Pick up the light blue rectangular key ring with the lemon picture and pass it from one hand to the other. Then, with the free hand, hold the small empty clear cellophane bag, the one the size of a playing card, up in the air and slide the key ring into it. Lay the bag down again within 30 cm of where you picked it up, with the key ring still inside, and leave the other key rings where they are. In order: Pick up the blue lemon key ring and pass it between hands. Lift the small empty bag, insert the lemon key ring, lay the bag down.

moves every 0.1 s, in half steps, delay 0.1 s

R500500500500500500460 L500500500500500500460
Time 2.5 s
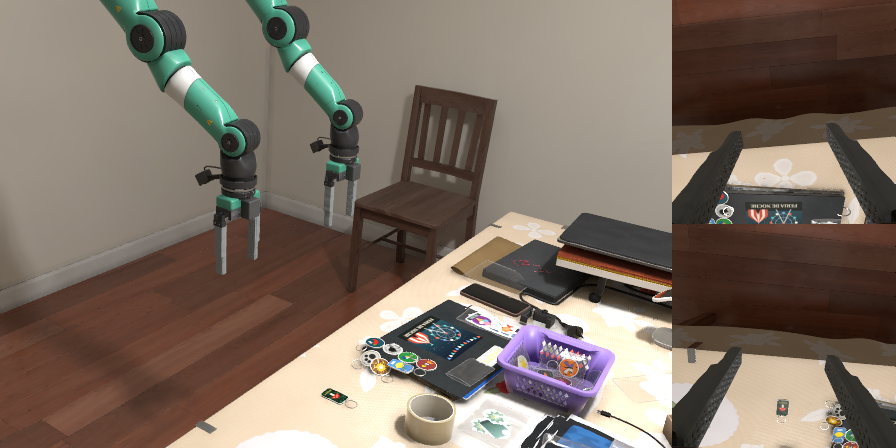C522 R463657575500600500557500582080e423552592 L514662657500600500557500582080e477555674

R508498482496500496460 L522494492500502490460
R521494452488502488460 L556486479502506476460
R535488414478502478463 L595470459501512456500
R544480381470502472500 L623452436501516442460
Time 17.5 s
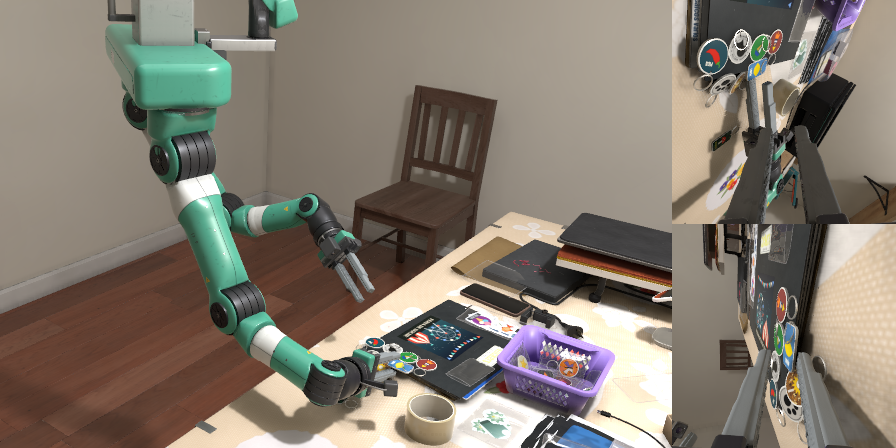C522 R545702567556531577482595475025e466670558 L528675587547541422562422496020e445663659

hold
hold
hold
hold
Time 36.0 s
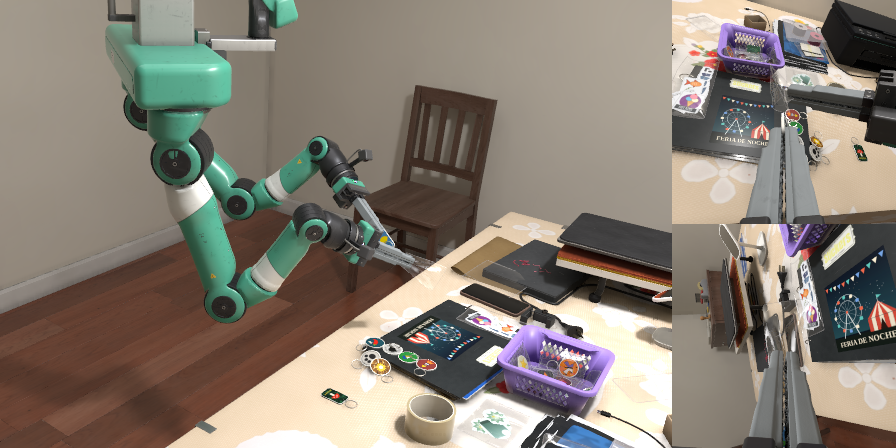C522 R551662602584543533458590488002e458678584 L536654621554550433442464427002e454657670

R504502502518484498500 L516500482516492534500
R506502502524478496500 L522498474523488548500
R508502502528476496500 L522498472525486552500
R506502504528476496500 L520496474525486554500
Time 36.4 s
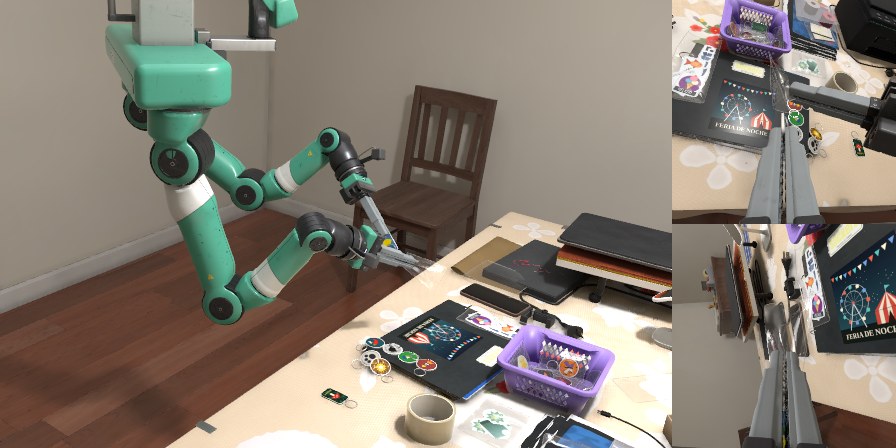C522 R552662602581537546461592494002e458678581 L540654617545567441455460420002e463645665

R504502504526478496500 L518496476525488550500
R504500502518486496500 L512496482518492536500
R502500500510492498500 L504498490
hold
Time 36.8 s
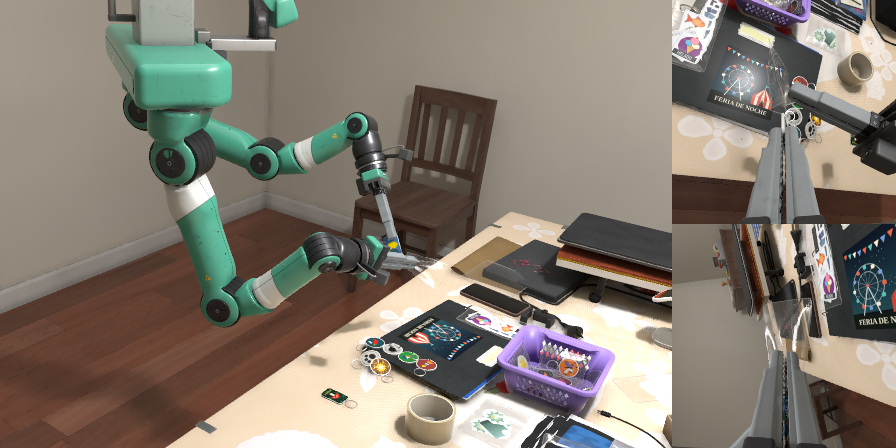C522 R553662603576529558463593501002e458678579 L542654613530582452468461414002e470625659

hold
hold
hold
R500500500500502504500 L504502498498498500500
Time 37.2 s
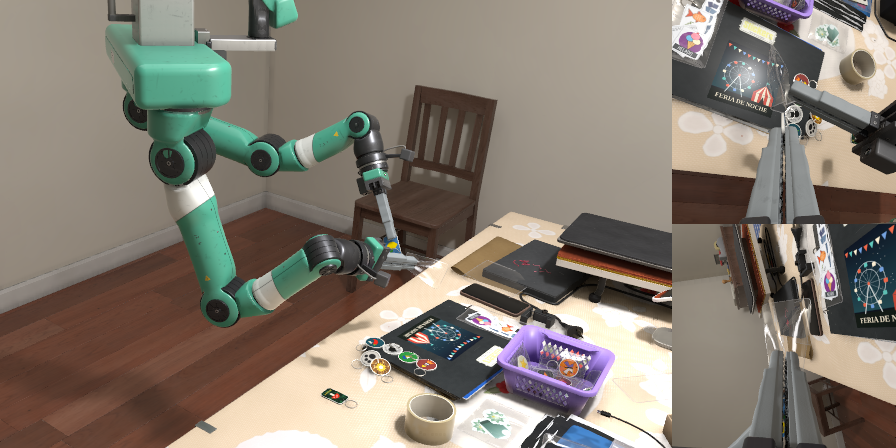C522 R553662603576529558463593502002e458678579 L542654614530582452469461413002e470625659

R500500500502504508500 L508504496
R500500500502506508500 L514504494
L516502494
L516500496
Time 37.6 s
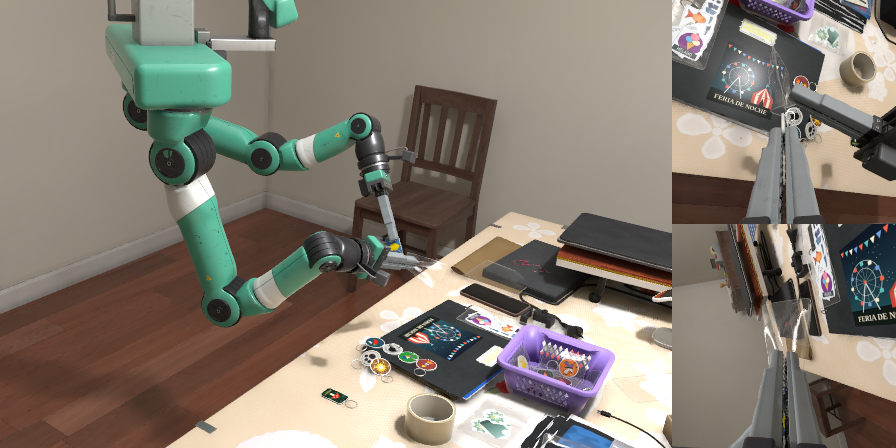C522 R553662603576531557460591504002e459678579 L543654613530582451469460414002e471623658

L514498496
R500502500500500504500 L512498498
R500502500502502506500 L512498498
R498502500504504510500 L510498498500498498500
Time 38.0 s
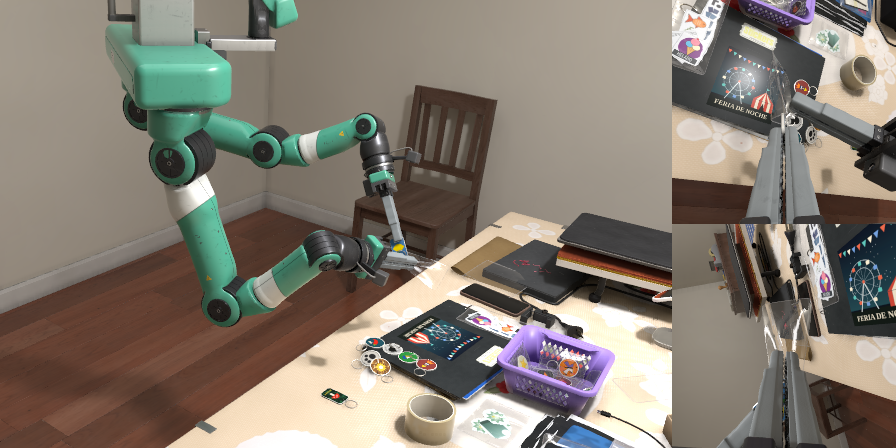C522 R553663603576533556458591504002e459678579 L546654612530582451469460414002e471619658

R498502500506506512500 L508498498
R498502500504506512500
hold
hold
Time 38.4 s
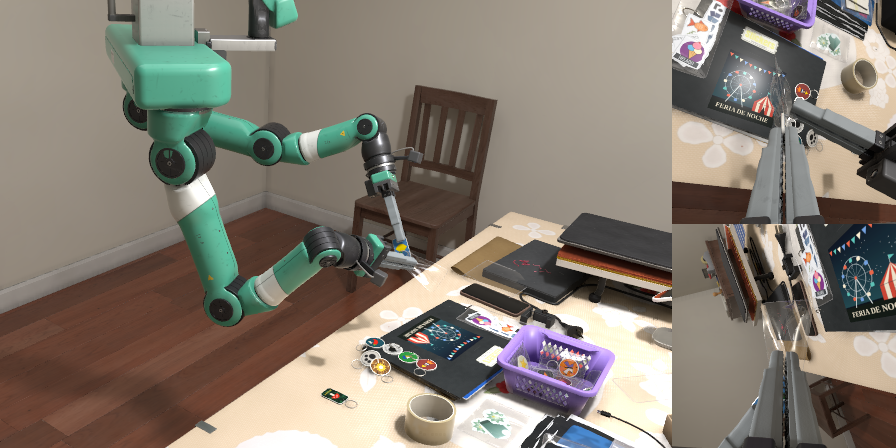C522 R552663602576536555453588508002e460678579 L547654612531582452470460413002e472618658

hold
hold
R498502500504502508500 L500498500498500498500
R496504500506506518500 L502496500498500494500
R494506500510510528500 L502498500
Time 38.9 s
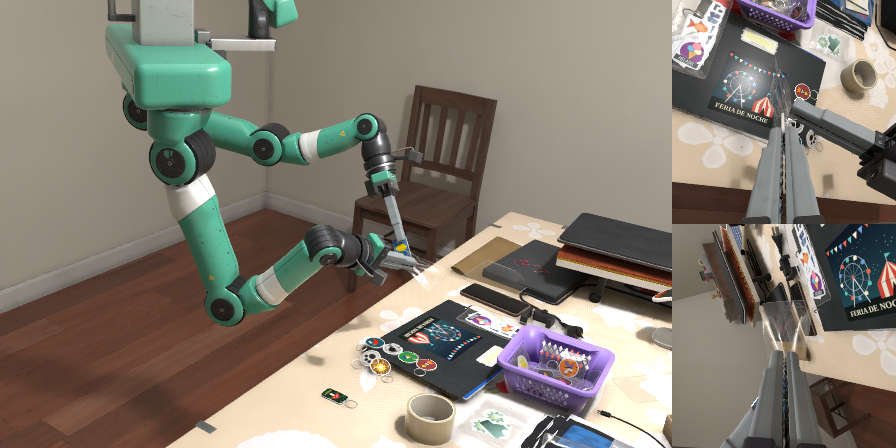C522 R552663603575538554450586510002e461677579 L547654612532581451469460414002e471620658

R494506500510512530500 L504500498498498492500
R494506498510514530500 L504504498496500494500
R494504498510514528500 L504508498492502494500
R494504500508512528500 L506510498488506496500
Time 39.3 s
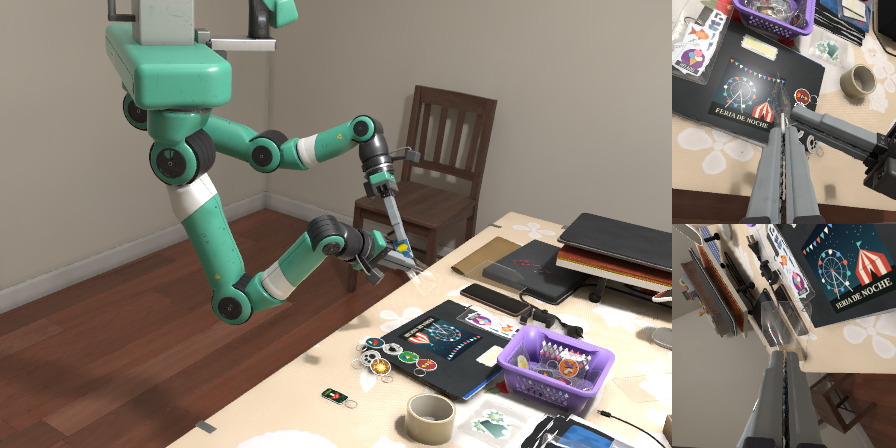C522 R551664602572547551437575519002e464676579 L547654612535579450468460414002e471624658

R496504502508510526500 L506512498486506496500
R498502500506508518500 L506510498488506496500
R498502500
L500502498
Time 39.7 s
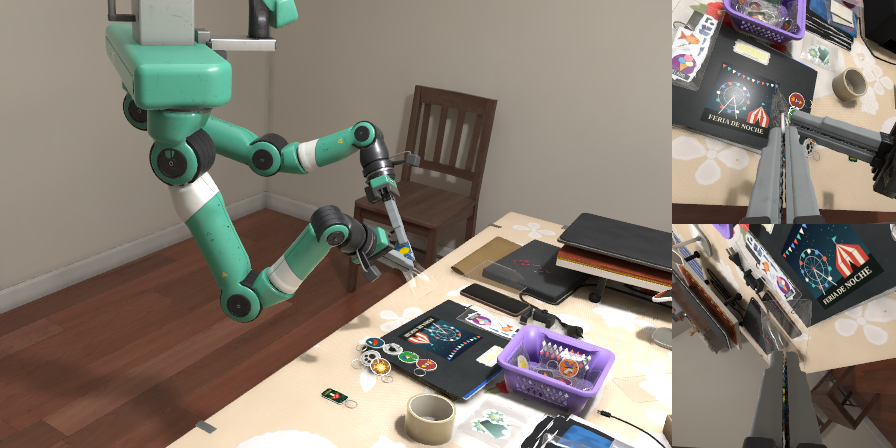C522 R551665602568553550430567525002e468675579 L548656611535574443464455418002e471626661

hold
hold
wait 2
R498500500502504508500 L504506496496500500500
R498500500504506514500 L508514492492502500500
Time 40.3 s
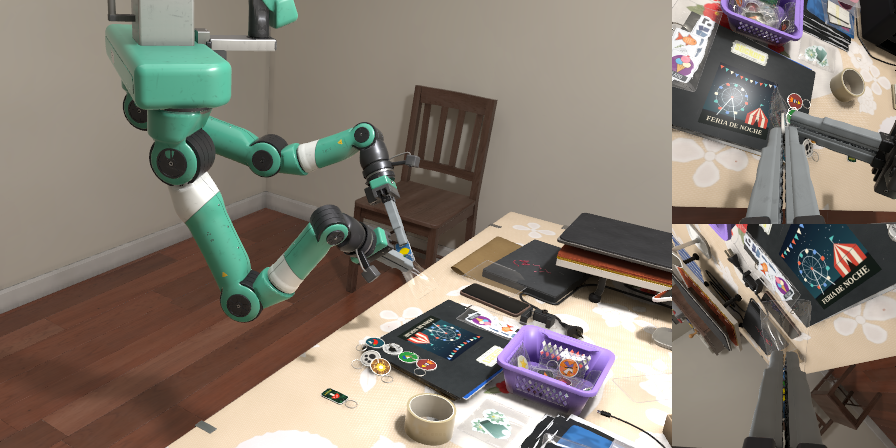C522 R550665603568553550430567525002e468675579 L548656611535574443464455419002e471626661

R498500500506508520500 L510520488488502500500
R498502500506508520500 L510520488488500500500
R496502500504506514500 L508516490
R496502500502504510500 L504512492
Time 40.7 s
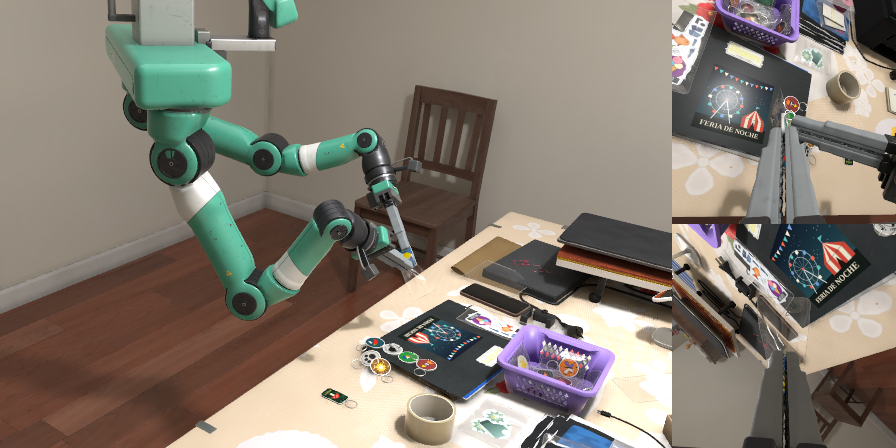C522 R550665602565558549425558531002e471673579 L550659609535571439464450421002e471626662

L502506494
R500500500
hold
hold
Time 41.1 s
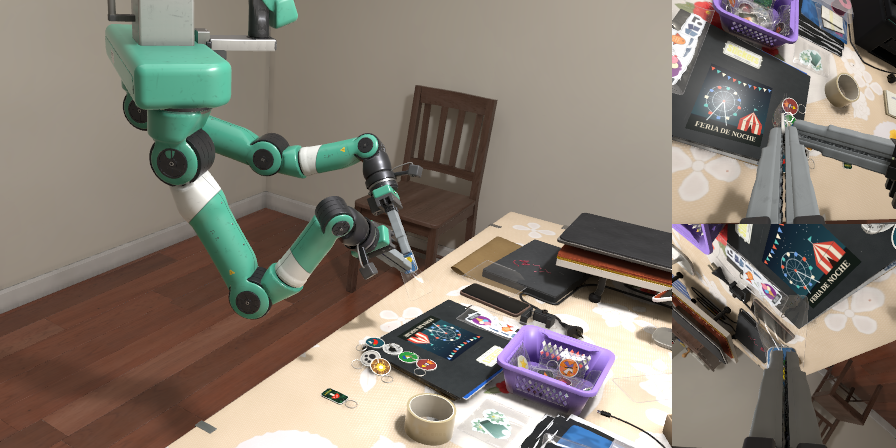C522 R550665602564560548423556532002e472672579 L550660609535570438464449422002e471626661

L500500500500500500511
hold
hold
hold
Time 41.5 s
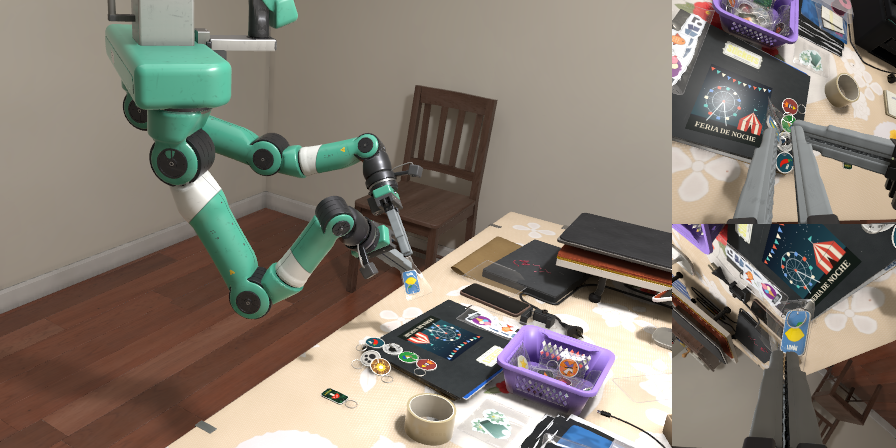C522 R550665602564560548423556532002e472672579 L550660609535570438464449422013e471625661

hold
hold
hold
hold
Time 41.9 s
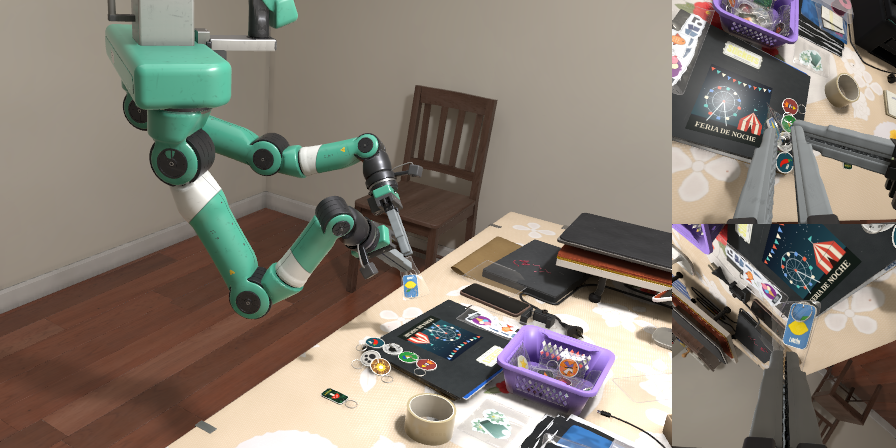C522 R550665602564560548423556532002e472672579 L550660609535570438464449422013e471625661

hold
L494490508
R502500500498500498500 L488478520
R506504500488490490500 L482464534
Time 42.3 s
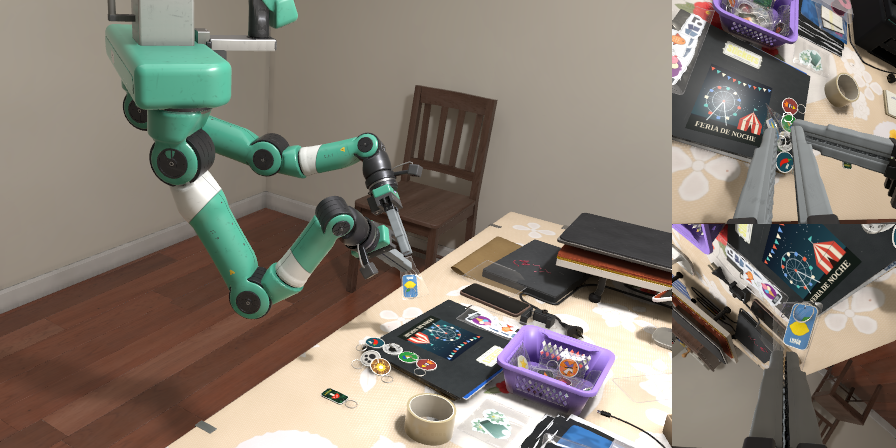C522 R550665602564560548423556532002e472672579 L549659610535570438464449422013e470627662

R514508498474478480500 L481456546
R522514496458464469500 L481450554
R528518494447454463500 L481444562
R530520496441448457500 L481442568
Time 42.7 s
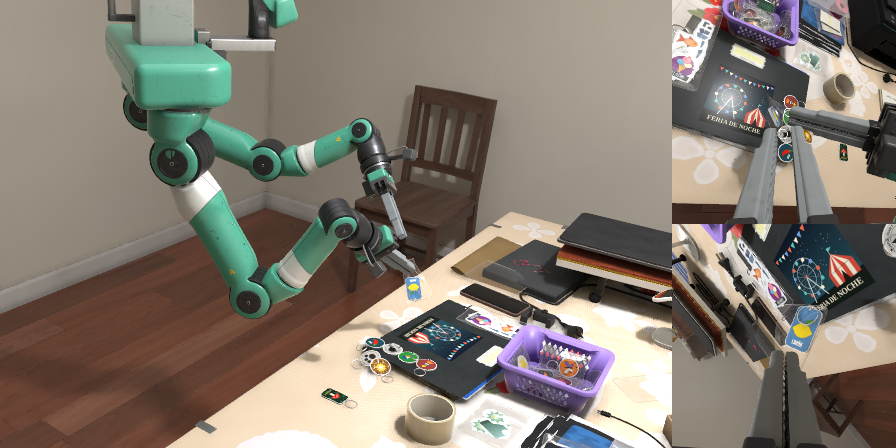C522 R553667602564560547429570507002e472672579 L546651618535570438464449422013e470630666

R530520496437446455500 L483442568
R530520496437446455500 L485450558
R530520494437448455500 L489460544
R532520494437446455500 L492478528
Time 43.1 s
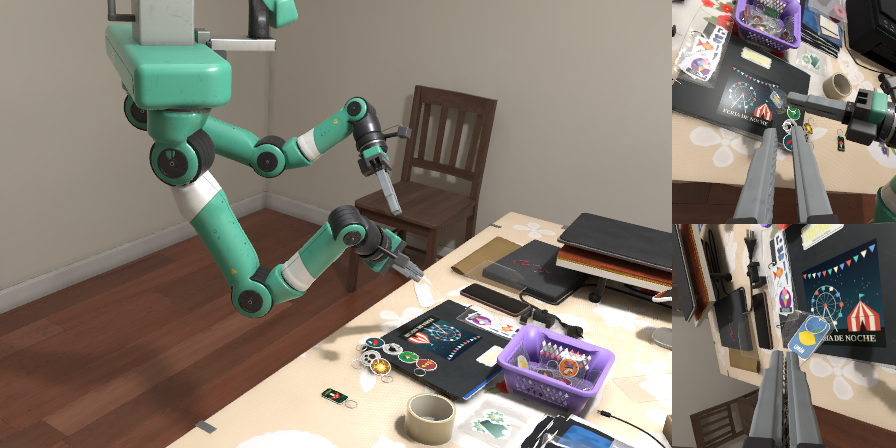C522 R558670601565560546454580461002e473672579 L544642628535570438464449422013e471629672

R532520494435446455500 L496488512
R530520496435446457500
R530520494433446459500
R530520494433446459500
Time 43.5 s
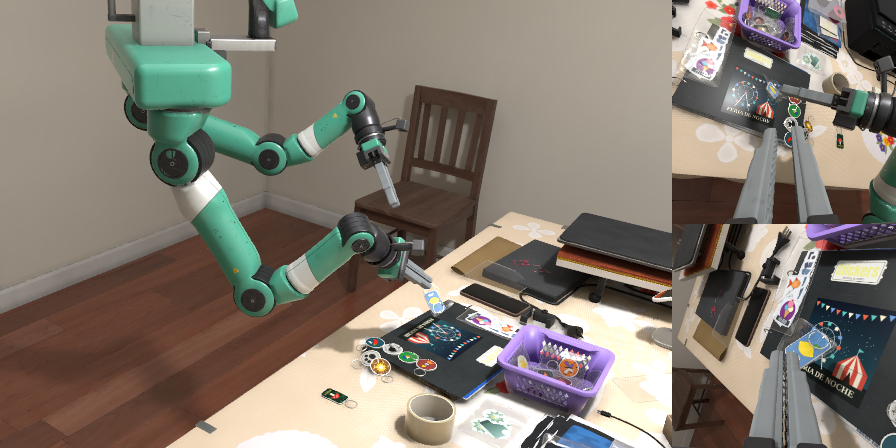C522 R563674600566561544490565425002e474671579 L543641630535570438464449422013e472629673

R530520494433446459500
R530520494435446459500
R530522494435448461500
R528530494437450461500
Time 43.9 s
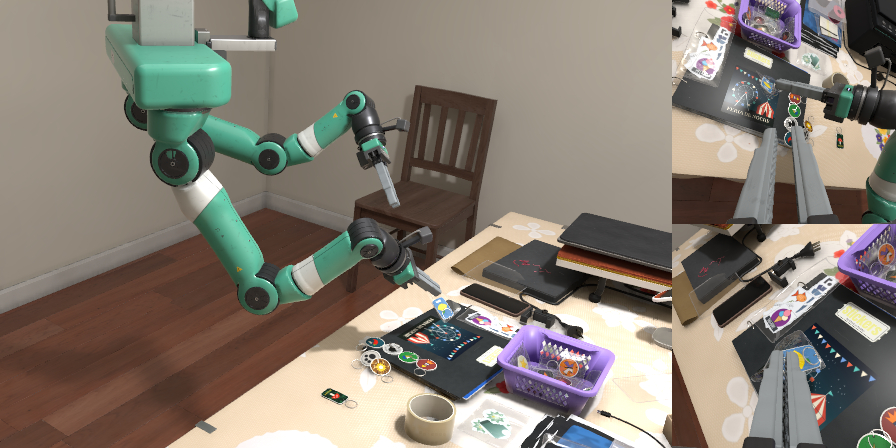C522 R568677599567561542528532409002e476670580 L543641630535570438464449422013e472629673

R524542494444454465500
R510562492460468475500
R498578492478482486500
R488582490
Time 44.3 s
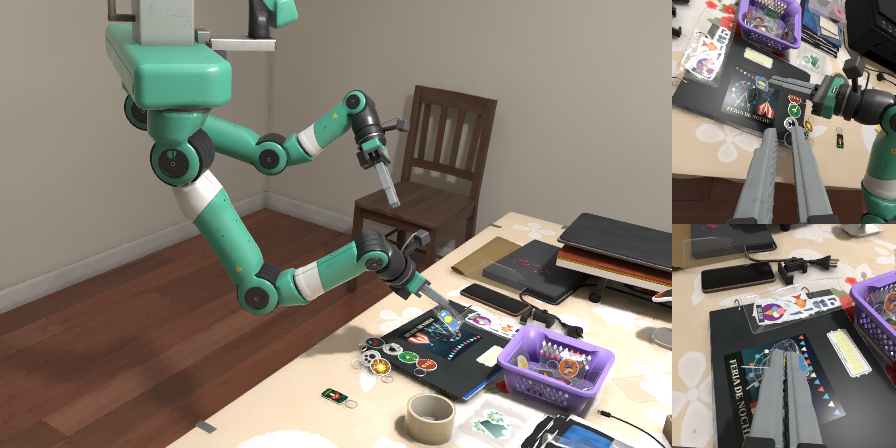C522 R571686598568561540549502413002e474672580 L543641630535570438464449422013e472629673

R484576490
R482562490
R482550490
R484538490
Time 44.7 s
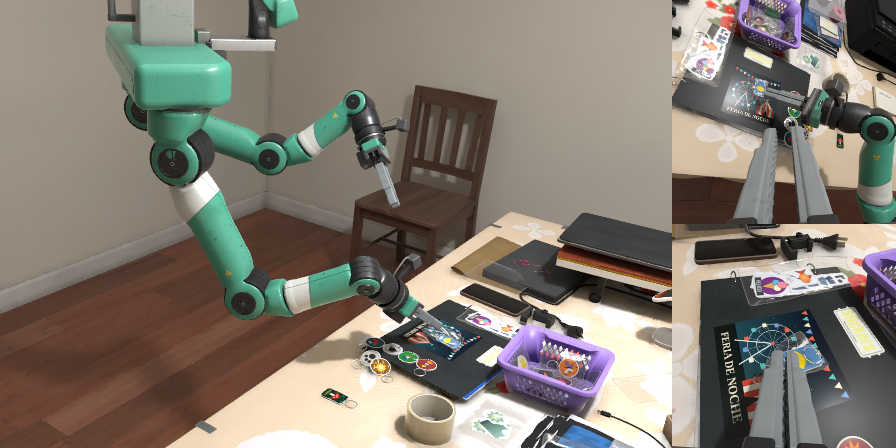C522 R568697596568561540550501413002e468675580 L543641630535570438464449422013e472629673

R488528492
R492516496
hold
hold
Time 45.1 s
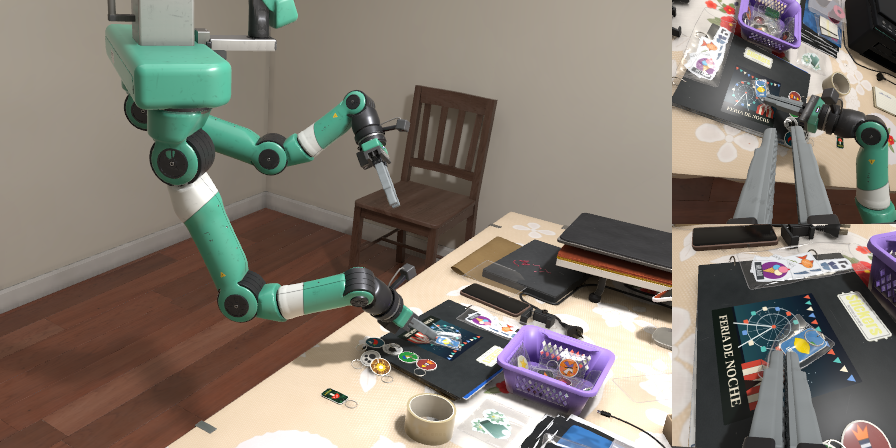C522 R566701596568561540550501413002e466676580 L543641630535570438464449422013e472629673

hold
hold
R500500500498500500526
hold
hold
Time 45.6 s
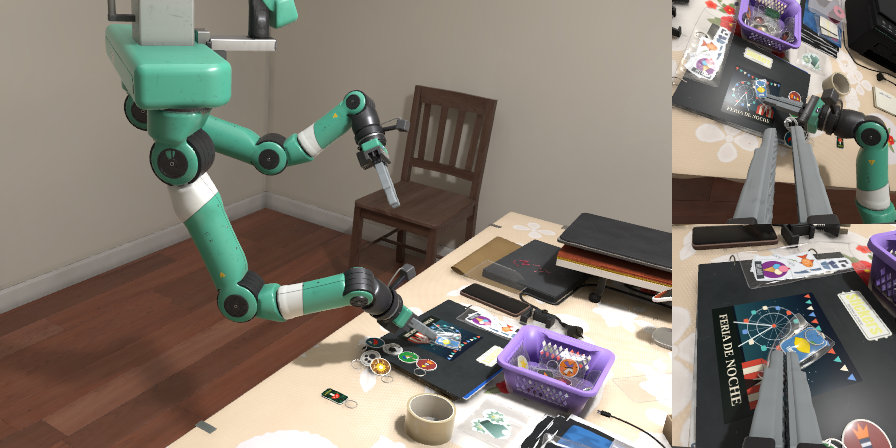C522 R566701595568561539550500413016e466676580 L543641630535570438464449422013e472629673

hold
R498496498
R490480494
R480460488
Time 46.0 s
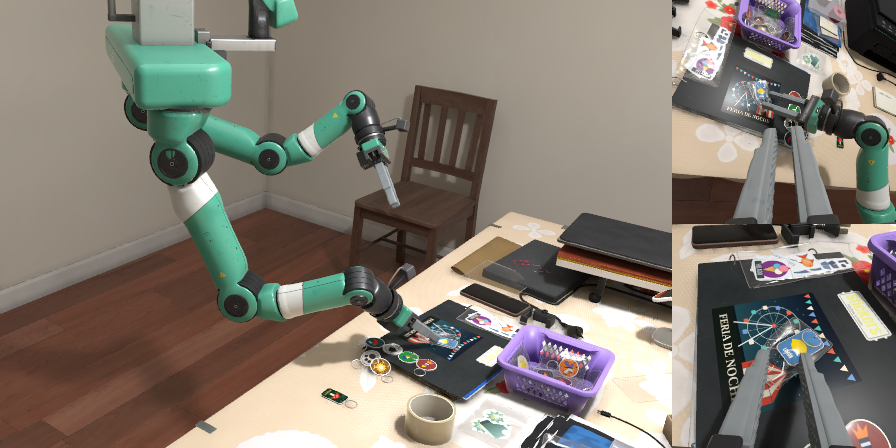C522 R566700595568562539550500413028e466676580 L543641630535570438464449422013e472629673

R468434480
R458416475
R448400469
R446396469
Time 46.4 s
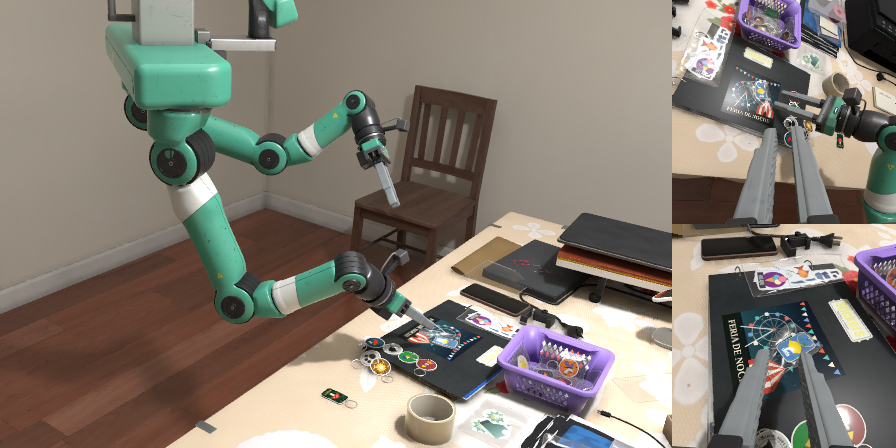C522 R560688592569561539550500413028e465676579 L543641630535570438464449422013e472629673

R458420477
hold
hold
hold
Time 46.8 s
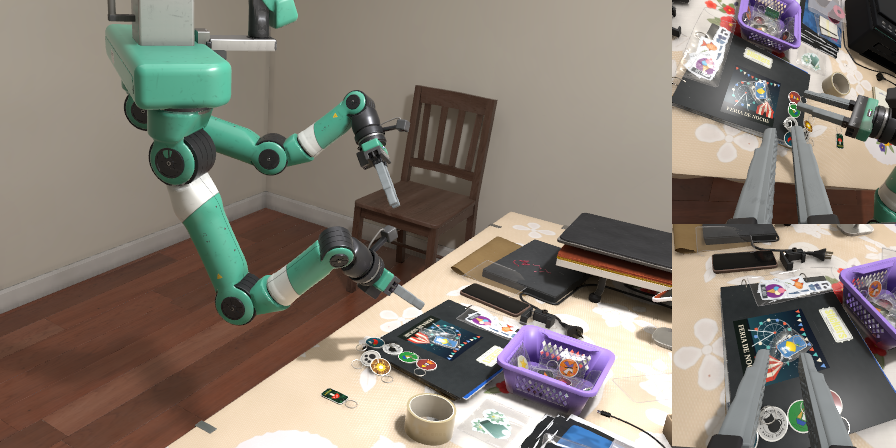C522 R554678589568561539550500413028e466675577 L543641630535570438464449422013e472629673

R500500500
hold
hold
hold
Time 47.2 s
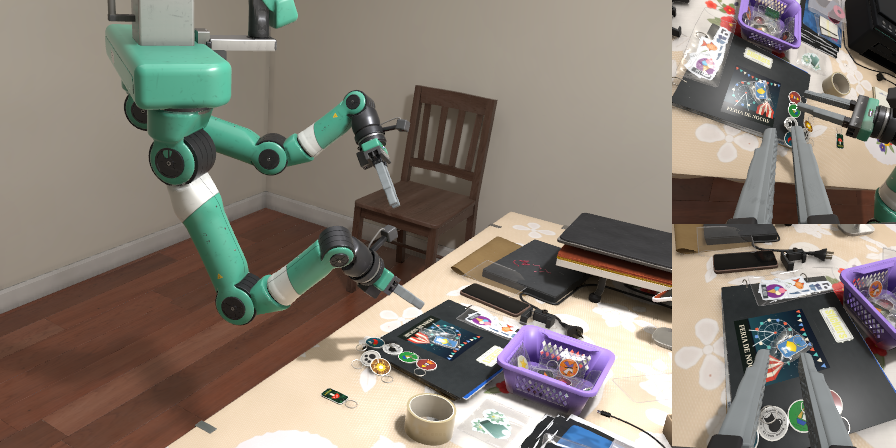C522 R554678589568561539550500413028e466675577 L543641630535570438464449422013e472629673

hold
hold
hold
hold
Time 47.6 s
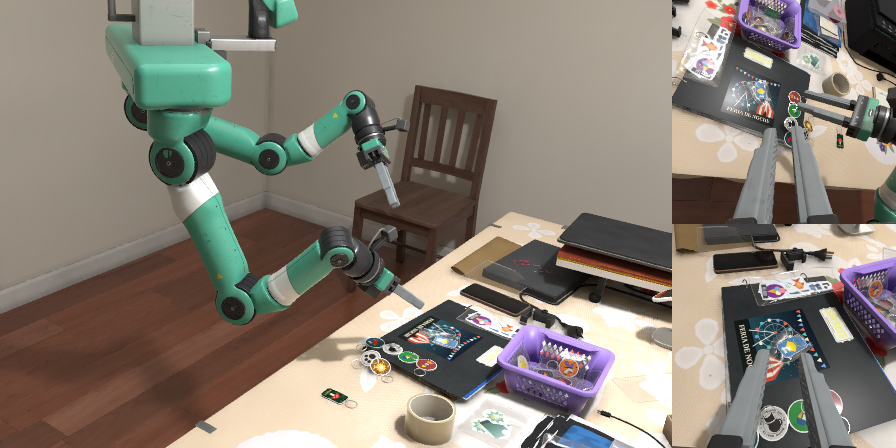C522 R554678589568561539550500413028e466675577 L543641630535570438464449422013e472629673

done
